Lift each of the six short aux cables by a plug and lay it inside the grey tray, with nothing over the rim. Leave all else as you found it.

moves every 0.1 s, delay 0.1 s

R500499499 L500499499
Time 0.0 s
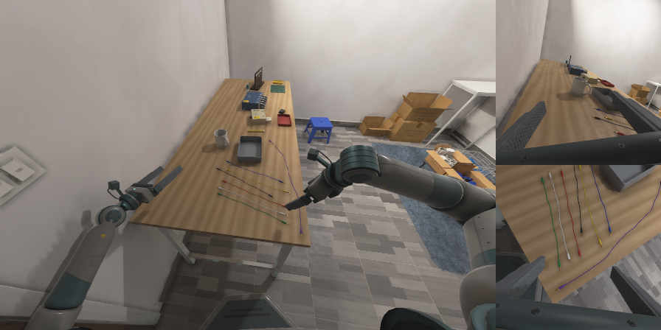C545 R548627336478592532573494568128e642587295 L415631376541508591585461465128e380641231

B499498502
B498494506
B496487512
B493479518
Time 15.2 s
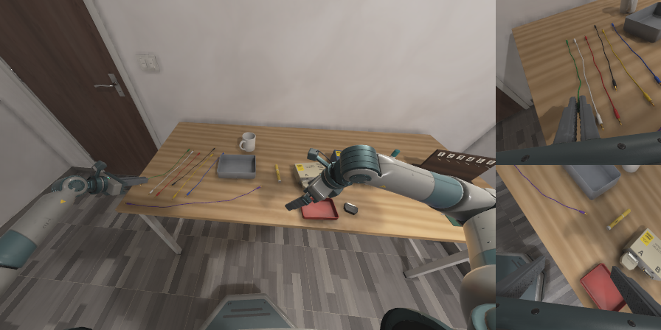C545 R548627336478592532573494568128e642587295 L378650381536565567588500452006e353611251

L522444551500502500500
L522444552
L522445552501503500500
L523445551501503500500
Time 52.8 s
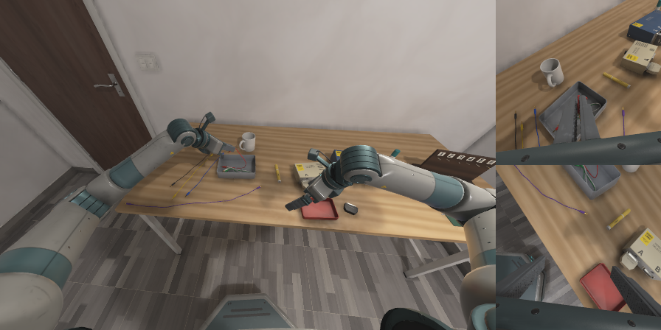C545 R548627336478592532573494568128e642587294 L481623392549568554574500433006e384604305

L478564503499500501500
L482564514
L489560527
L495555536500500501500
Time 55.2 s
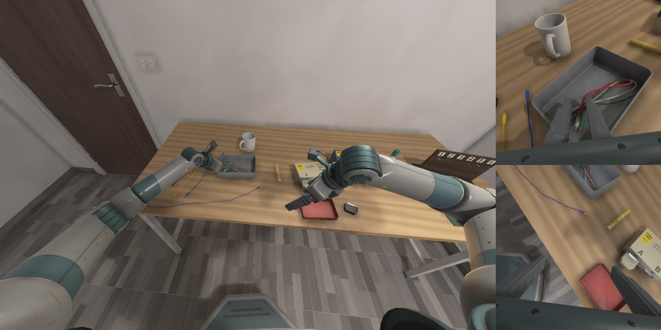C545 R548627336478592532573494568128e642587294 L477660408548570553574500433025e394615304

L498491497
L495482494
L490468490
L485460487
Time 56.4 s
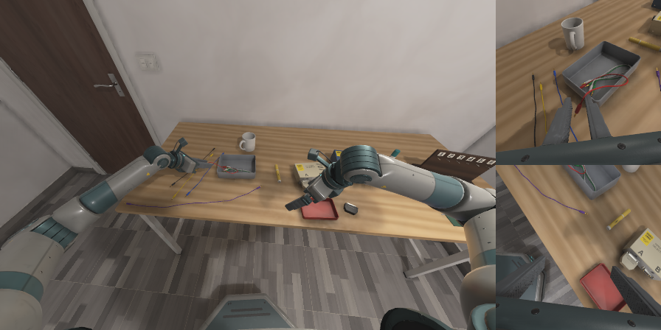C545 R548627336478592532573494568128e642587294 L449645393546568557578500437025e370608289

L430500467501496499500
L430502467500496499500e457473450
L430506468500495499500e461471450
L431512468501495499500
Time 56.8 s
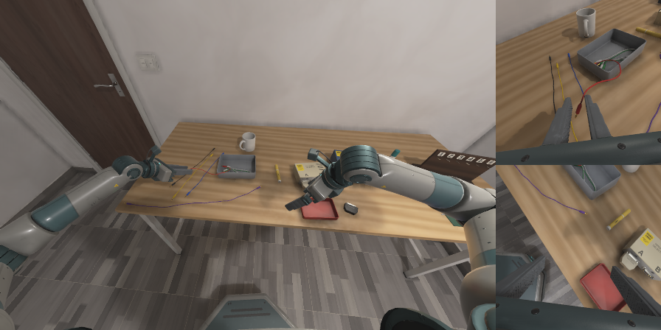C545 R548627336478592532573494568128e642587295 L427645384544567560581500441025e355602272

L435518470501496500500
L440522472501496500500
L452519478
L465514484
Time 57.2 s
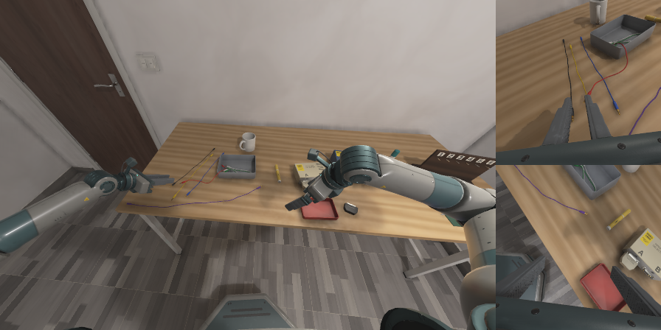C545 R548627336478592532573494568128e642587295 L405652374541566563584500445025e344592255

L481507490500499500500
hold
hold
hold
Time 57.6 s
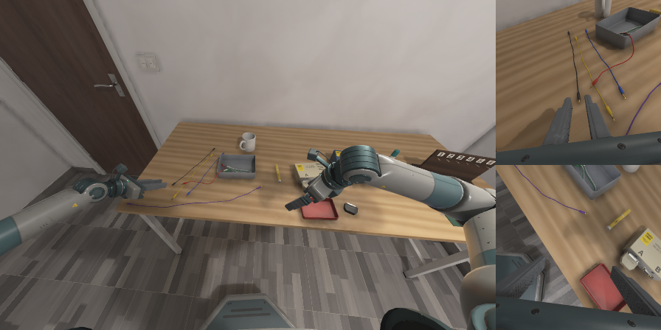C545 R548627336478592532573494568128e642587295 L400654372540566563584500446025e342590252

L500499499
hold
hold
hold
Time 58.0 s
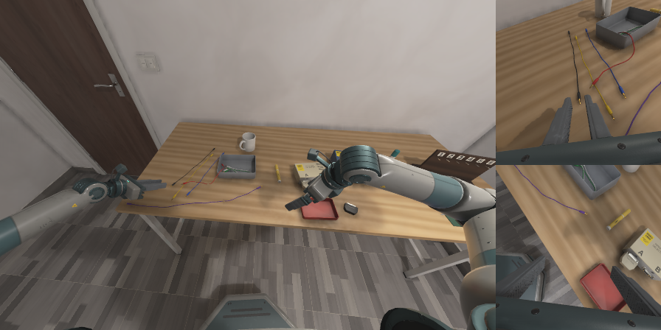C545 R548627336478592532573494568128e642587295 L400654372540566563584500446025e342590252

hold
hold
hold
hold
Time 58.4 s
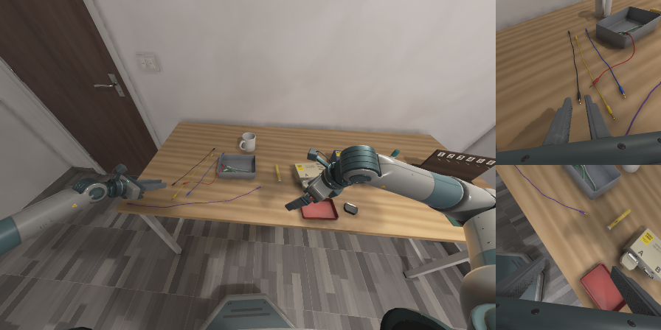C545 R548627336478592532573494568128e642587295 L400654372540566563584500446025e342590252

hold
hold
hold
hold
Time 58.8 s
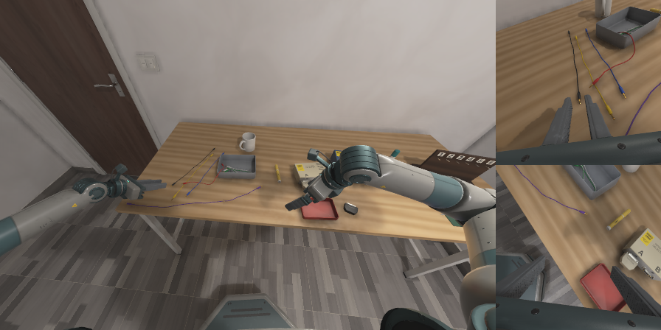C545 R548627336478592532573494568128e642587295 L400654372540566563584500446025e342590252

hold
hold
hold
hold
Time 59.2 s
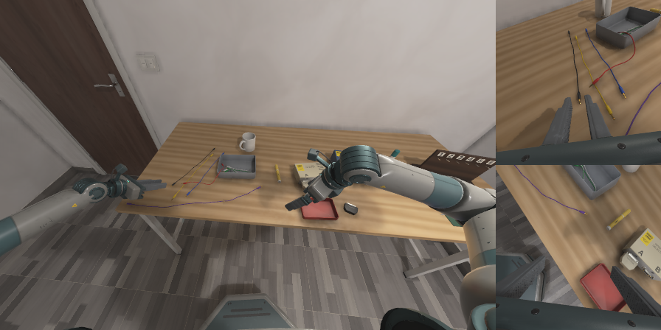C545 R548627336478592532573494568128e642587295 L400654372540566563584500446025e342590252

hold
hold
hold
hold
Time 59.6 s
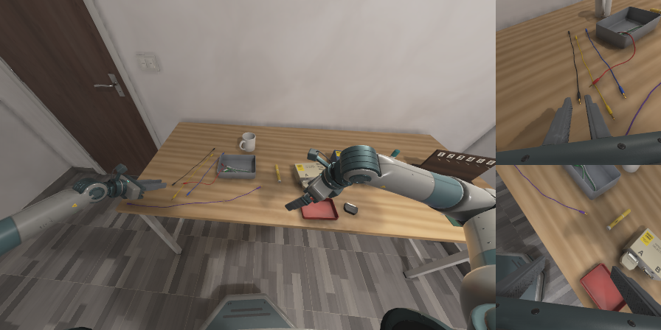C545 R548627336478592532573494568128e642587295 L400654372540566563584500446025e342590252

hold
hold
hold
hold
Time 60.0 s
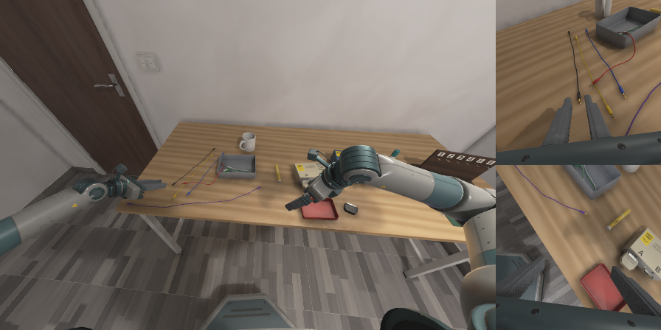C545 R548627336478592532573494568128e642587295 L400654372540566563584500446025e342590252

hold
hold
hold
hold
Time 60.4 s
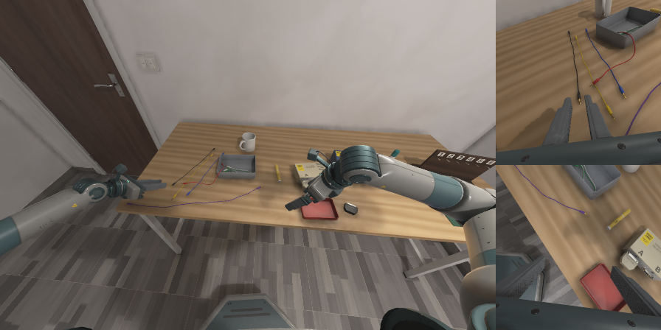C545 R548627336478592532573494568128e642587295 L400654372540566563584500446025e342590252

hold
hold
hold
hold
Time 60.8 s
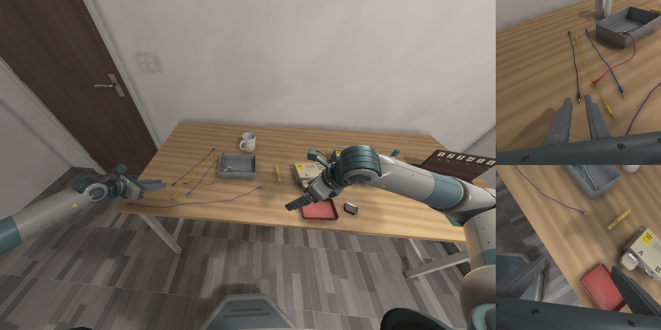C545 R548627336478592532573494568128e642587295 L400654372540566563584500446025e342590252

hold
hold
hold
hold
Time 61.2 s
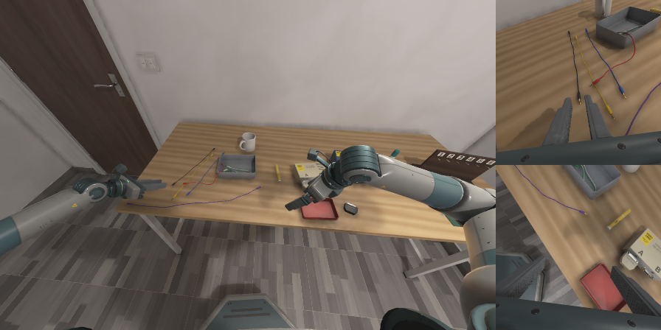C545 R548627336478592532573494568128e642587295 L400654372540566563584500446025e342590252

hold
hold
hold
hold
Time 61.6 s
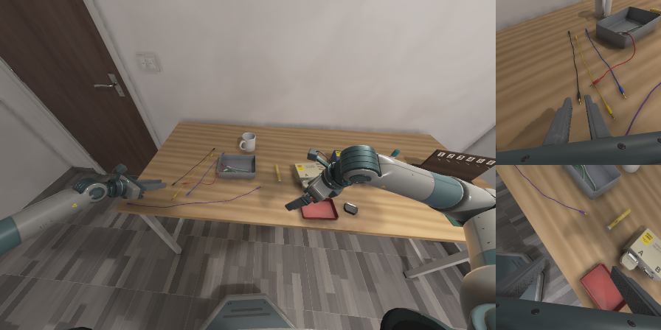C545 R548627336478592532573494568128e642587295 L400654372540566563584500446025e342590252

hold
hold
hold
hold
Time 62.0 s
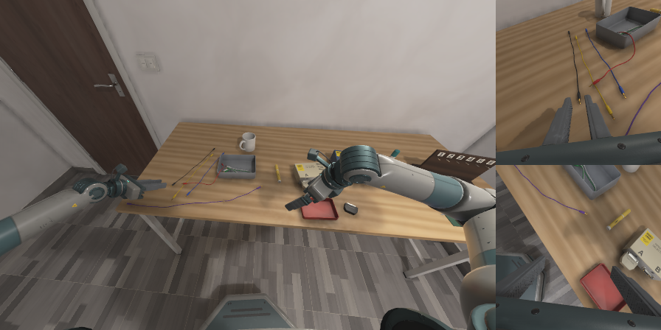C545 R548627336478592532573494568128e642587295 L400654372540566563584500446025e342590252

hold
hold
hold
hold
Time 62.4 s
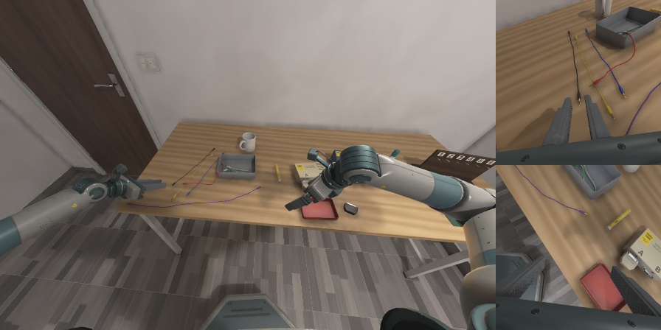C545 R548627336478592532573494568128e642587295 L400654372540566563584500446025e342590252

hold
hold
hold
hold
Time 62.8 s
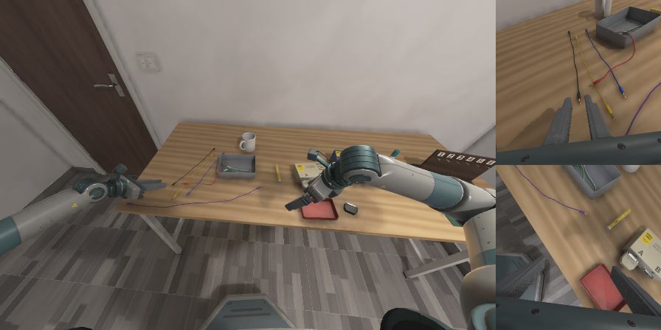C545 R548627336478592532573494568128e642587295 L400654372540566563584500446025e342590252

hold
hold
hold
hold
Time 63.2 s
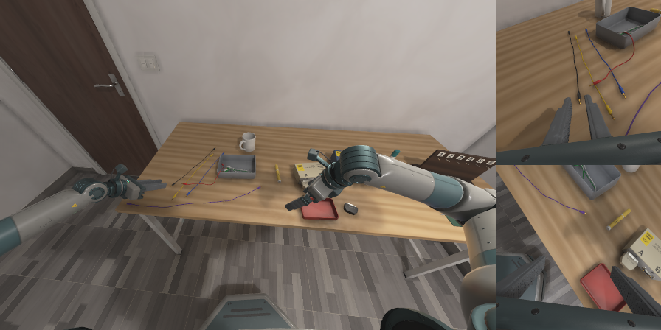C545 R548627336478592532573494568128e642587295 L400654372540566563584500446025e342590252

hold
hold
hold
hold
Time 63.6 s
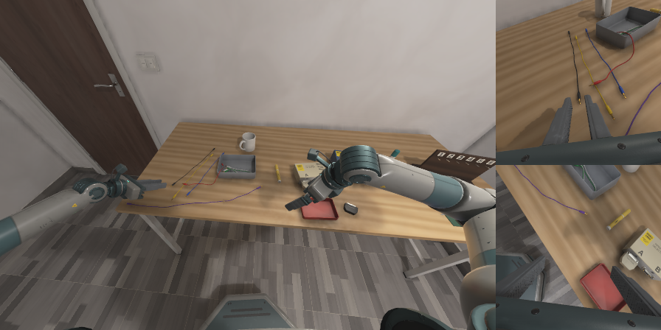C545 R548627336478592532573494568128e642587295 L400654372540566563584500446025e342590252

hold
hold
L501498500501502500500
L503496502500506500500
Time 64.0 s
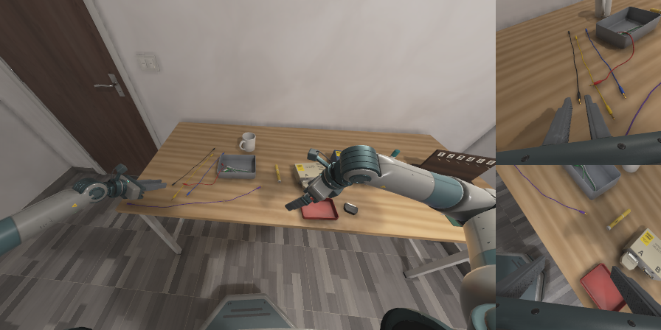C545 R548627336478592532573494568128e642587295 L400654372541566563584500446025e342590252

L506494505500512500500
L509491508500517500500
L511490510500522500500
L512490510501524499500
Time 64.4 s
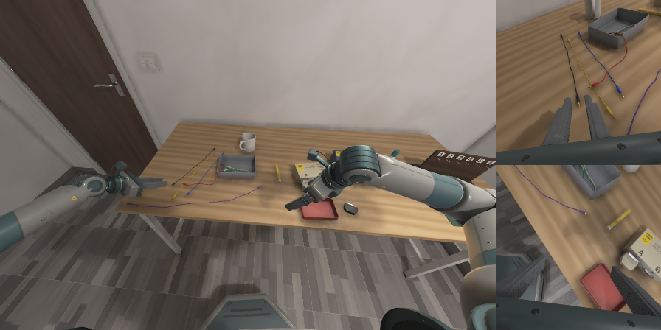C545 R548627336478592532573494568128e642587295 L402652374549567556575500434025e344591256

L512491510501526499500
L512493509501526499500
L511494508501527500500
L510496507500526500500
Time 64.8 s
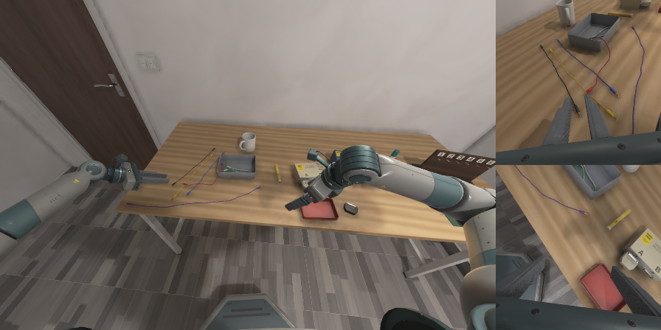C545 R548627336478592532573494568128e642587295 L405651377562566543557500418025e348595263

L510498507500526500500
L509501506500526500500
L509503505500526500500
L508504504500526500500
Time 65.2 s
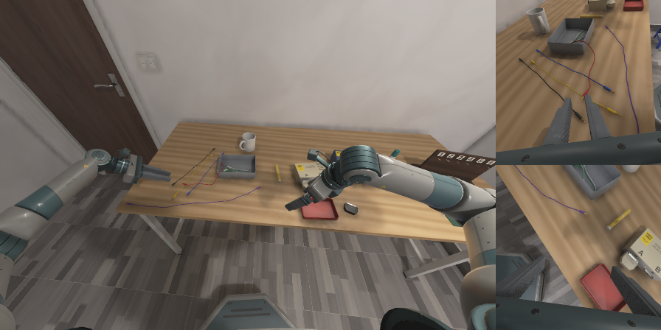C545 R548627336478592532573494568128e642587295 L408651379573565521528500404025e357598280

L507506504500526500500
L506507503501524500500
L505506502501520500500
L503505501500514501500
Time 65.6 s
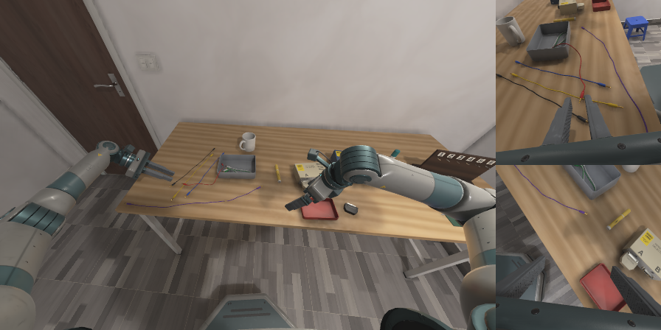C545 R548627336478592532573494568128e642587294 L409653380576565504505500400025e366598292

L502502500500509501500
L501500499500504501500
hold
hold
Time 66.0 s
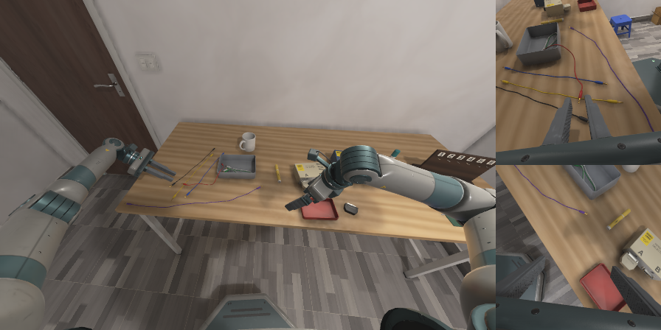C545 R548627336478592532573494568128e642587294 L410654381576565496495500400025e372596300

hold
L507500498500501500500
L515502497500502500500
L523509495500504501500
L528516495500506501500
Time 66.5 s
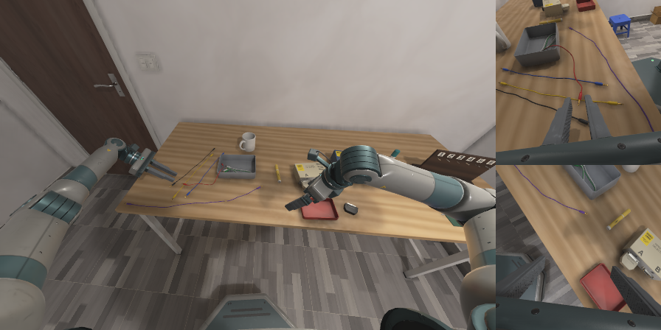C545 R548627336478592532573494568128e642587294 L413655380575565495493500400025e373597300

L528522494
L525524495500504500500
L519520496
L513514497
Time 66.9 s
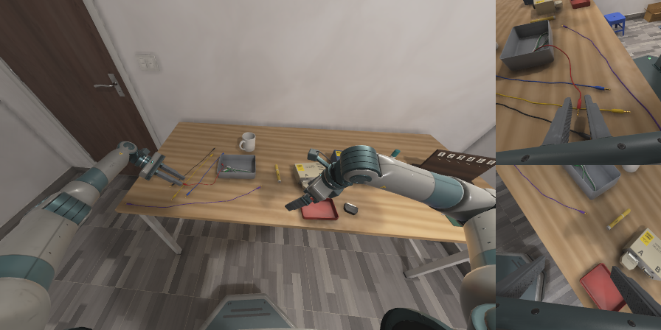C545 R548627336478592532573494568128e642587294 L421662379575566491488500401025e377601301

L507508498
hold
hold
L501499499500500501475
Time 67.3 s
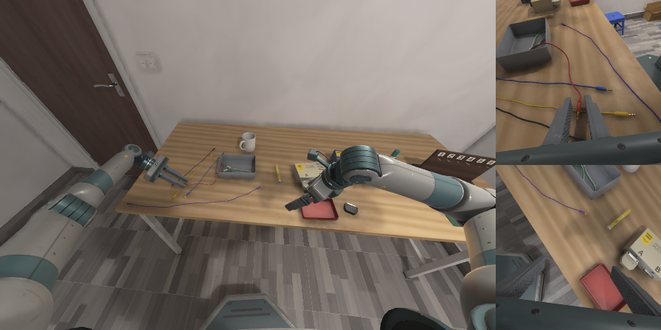C545 R548627336478592532573494568128e642587294 L423664379575566491488500401025e378602301

hold
hold
hold
hold
hold
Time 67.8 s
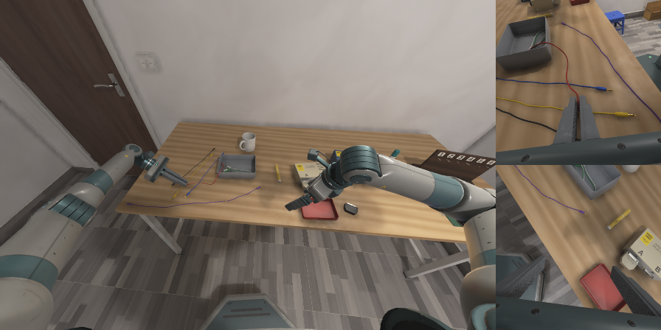C545 R548627336478592532573494568128e642587294 L423664379574566491488500401006e378602301

L502493500
L504486502
L509473507
L514461511
L520451517500499499500
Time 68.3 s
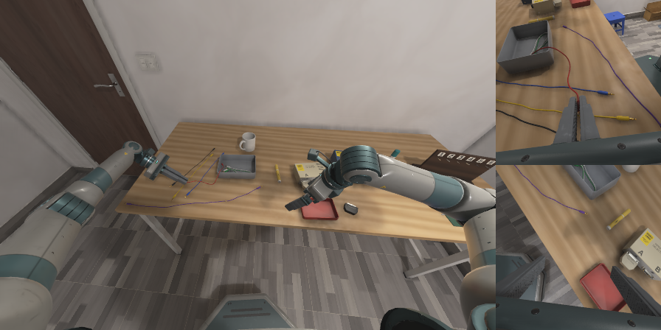C545 R548627336478592532573494568128e642587294 L425658381574567491488500401006e377599302

L525445520500497499500
L528442523500495499500
L530441524500492499500
L530440525501489499500
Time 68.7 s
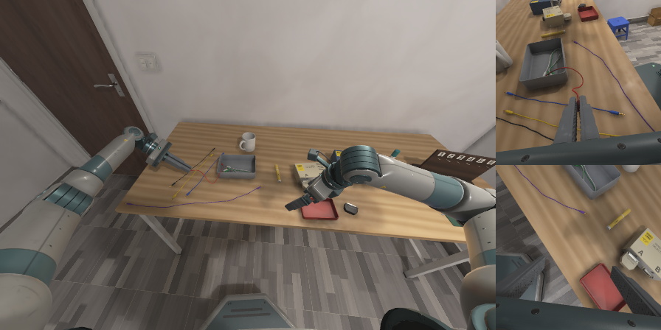C545 R548627336478592532573494568128e642587294 L433641388575566494492500400006e378594306

L530440526501487499500
L530440526501485499500
L530440526500484498500
L529441525500484498500
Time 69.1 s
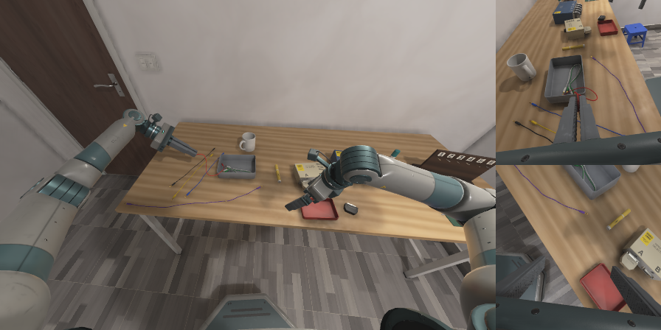C545 R548627336478592532573494568128e642587294 L442623396575566505507500400006e377588309

L528440524500484497500
L525441521501484498500
L522440519501483498500
L519440515501483498500
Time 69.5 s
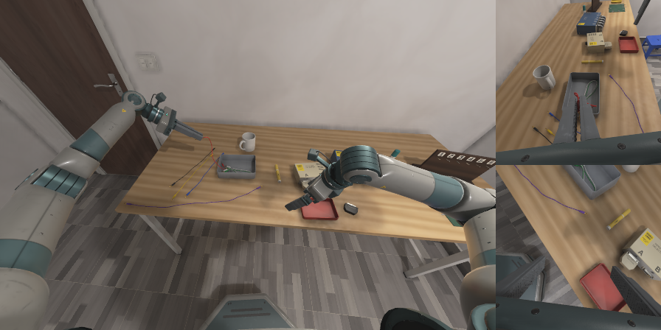C545 R548627336478592532573494568128e642587294 L450605403574565518524500403006e377582311

L515440512501483498500
L512441509501483498500
L510442505501484498500
L509445502501484498500
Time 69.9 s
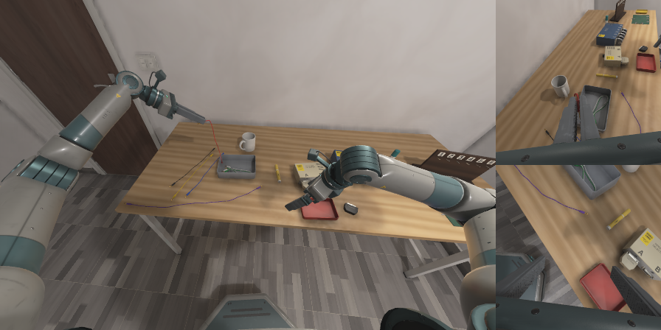C545 R548627336478592532573494568128e642587294 L454587407570563532542500409006e375575312

L508450498501484498500
L507456496501484498500
L507462495501484499500
L507469494501484499500
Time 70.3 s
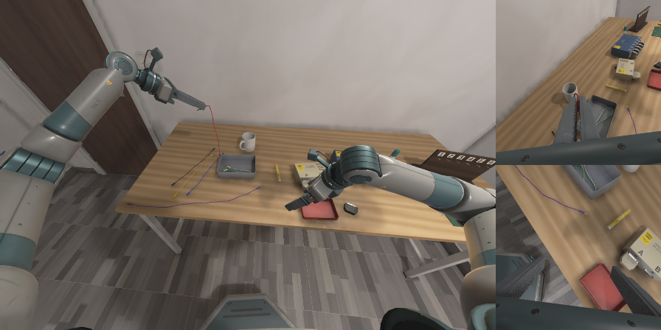C545 R548627336478592532573494568128e642587294 L457574407566562543555500417006e373570312

L507475494501485500500
L507483494501487500500
L507488494500489500500
L507493494500491500500
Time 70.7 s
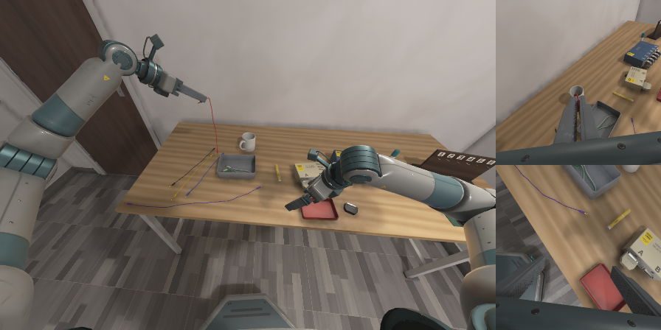C545 R548627336478592532573494568128e642587294 L459566405557561554569501427006e372565312

L507496494500493500500
L506498495500495500500
L506499495
L504499496
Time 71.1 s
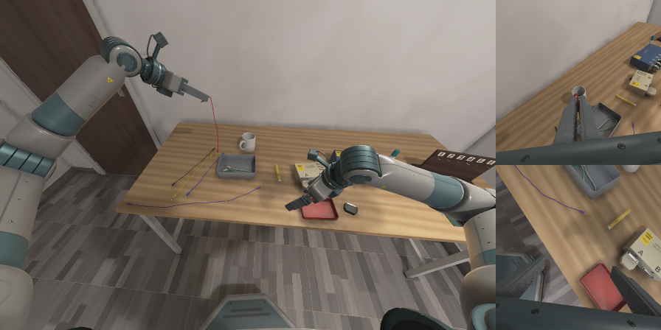C545 R548627336478592532573494568128e642587294 L461566404554561558573500432006e372564312

L503499496500499500500
hold
L501499498
hold
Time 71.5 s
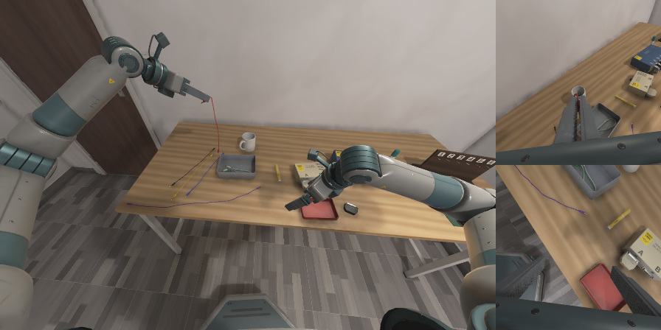C545 R548627336478592532573494568128e642587294 L462566404553562558574500433006e372564312

hold
hold
hold
hold
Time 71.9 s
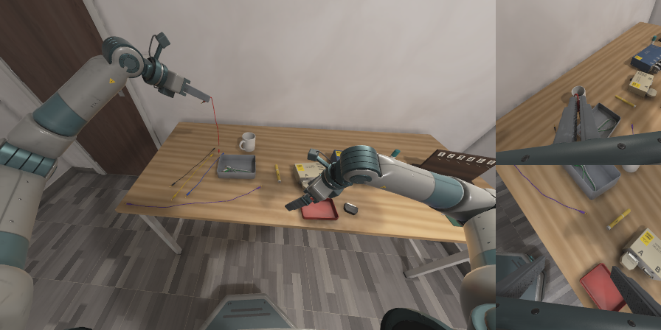C545 R548627336478592532573494568128e642587294 L462566404553562558574500433006e372564312

hold
hold
hold
hold
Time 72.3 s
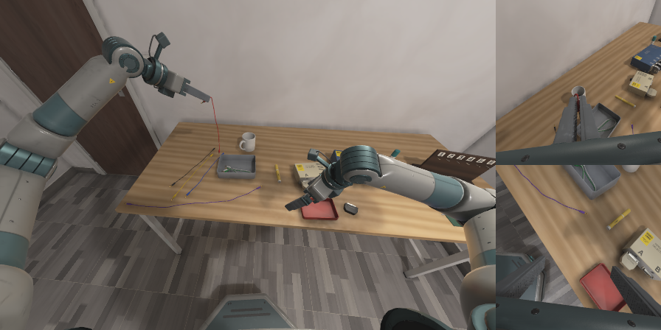C545 R548627336478592532573494568128e642587294 L462566404553562558574500433006e372564312

hold
hold
hold
L501504498
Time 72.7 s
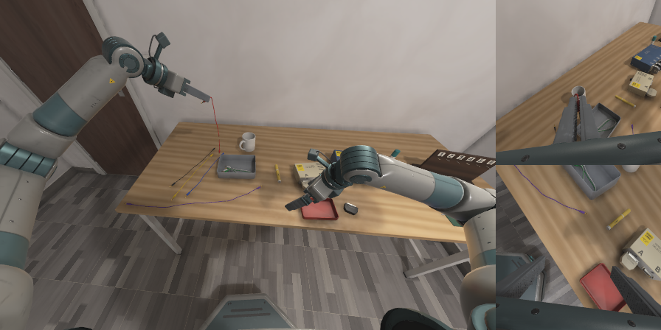C545 R548627336478592532573494568128e642587294 L462566404553562558574500433006e372564312

L503511497499500500500
L509525495
L516536495498500501500
L528544497
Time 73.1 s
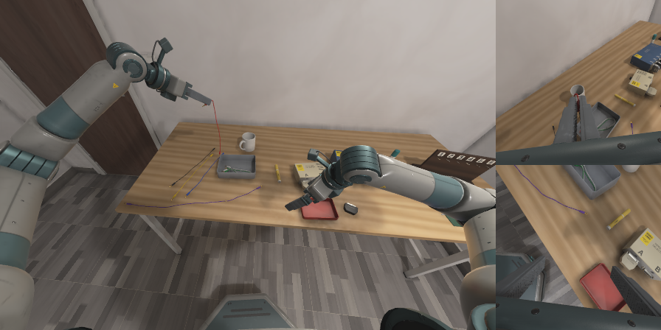C545 R548627336478592532573494568128e642587294 L464572403553562558574500433006e373567312

L539545500499500502500
L551541504499500502500
L556536507499500502500
L553539503498499501500
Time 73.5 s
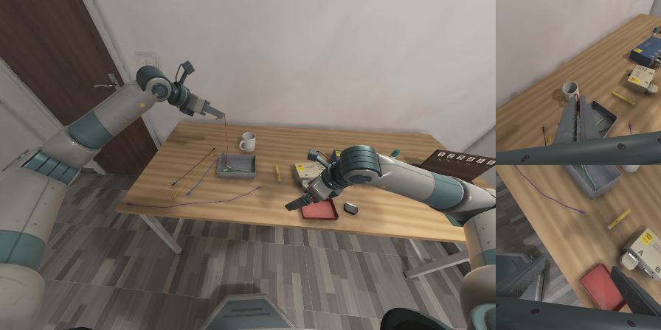C545 R548627336478592532573494568128e642587294 L478585404552564556574500432006e381574317

L544546496498499501500e529522512
L530554485
L515557476499500501500
L498557469499501502500
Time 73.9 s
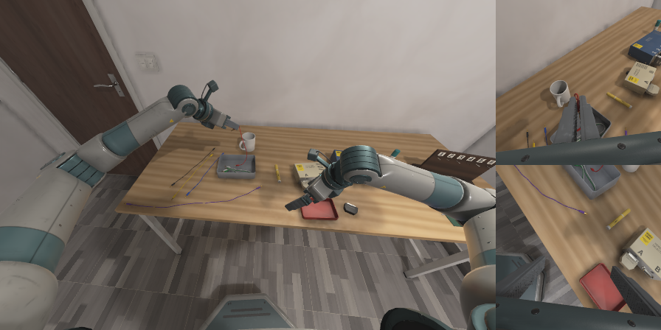C545 R548627336478592532573494568128e642587294 L489601401550566556574500433006e388581319

L483555467
L473555470498500502500
L468556475498500501500
L469559484498500501500
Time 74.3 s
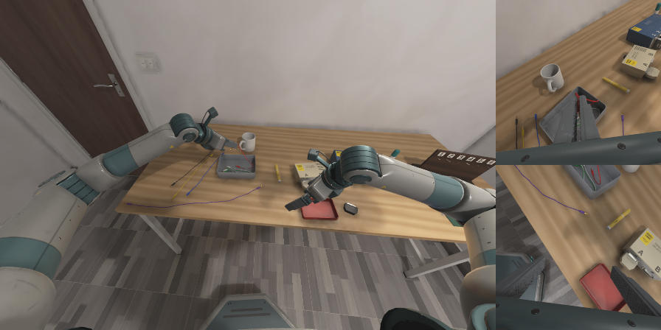C545 R548627336478592532573494568128e642587294 L483618393549568555574500433006e381591310

L472563493e483524474
L477564504499500501500
L482564515
L489559527
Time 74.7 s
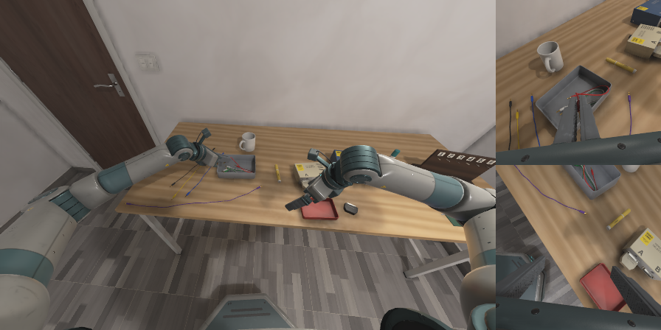C545 R548627336478592532573494568128e642587295 L476638393549569553574500433006e377598303

L495554536
L502547538
L506540535
L508530526
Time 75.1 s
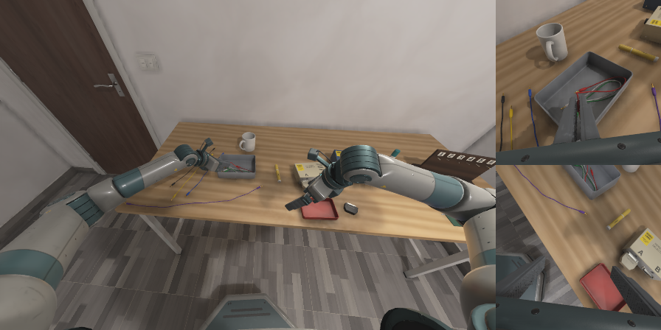C545 R548627336478592532573494568128e642587294 L475654404549569553574499433006e384603306

L507521517
L504511509500500500500
L502505503500500500519
hold
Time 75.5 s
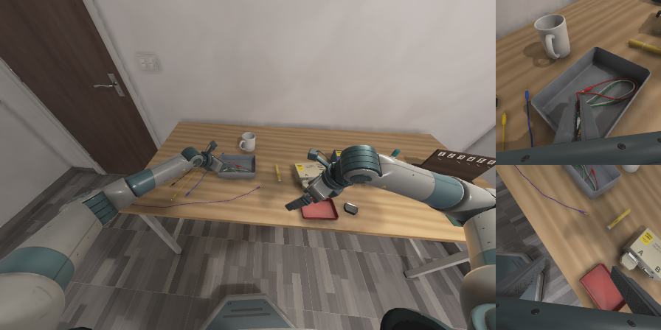C545 R548627336478592532573494568128e642587294 L477660408549569553574500433008e389605308

hold
hold
hold
hold
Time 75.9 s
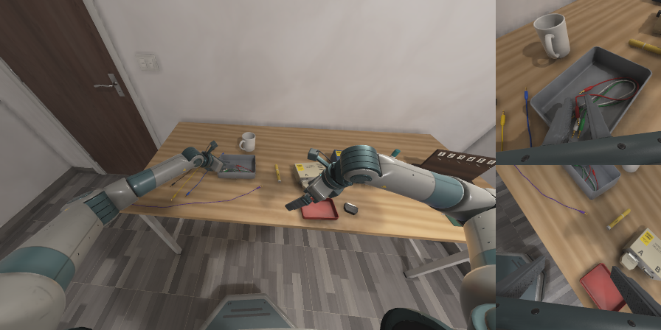C545 R548627336478592532573494568128e642587294 L477660408549569553574500433025e389605308

hold
hold
hold
hold
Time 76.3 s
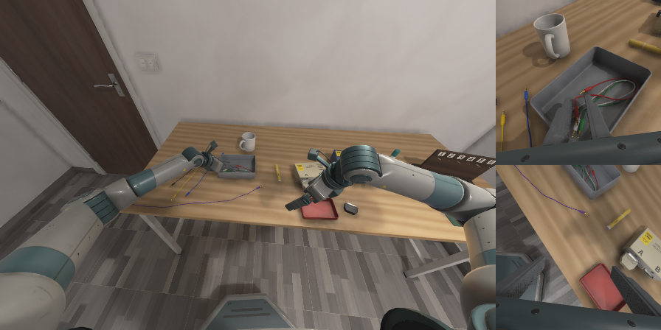C545 R548627336478592532573494568128e642587294 L477660408549569553574500433025e389605308

hold
hold
hold
hold
